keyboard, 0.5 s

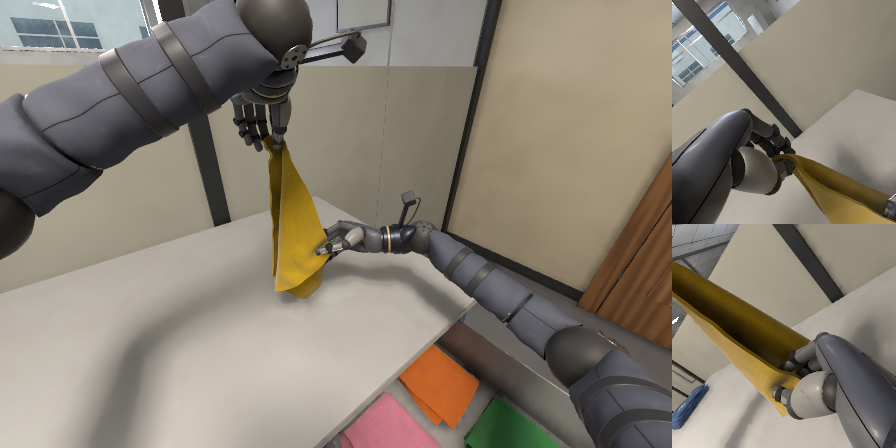R -35 328 465, -81 16 -56, -57 -3 82, 0, tips 15 42 123, 21 55 125, 2 49 125, -13 48 122, -27 50 109. L -105 117 478, -7 95 31, 43 31 -85, 0, tips 17 -46 121, 23 -59 125, 4 -56 125, -13 -53 122, -28 -55 109. Base. Head -8 30. Camera 1309, 0 50 87, 100 0 0

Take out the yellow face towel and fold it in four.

R> d28 r12 w21 i11 e1 l8 L> a7 f2 s17
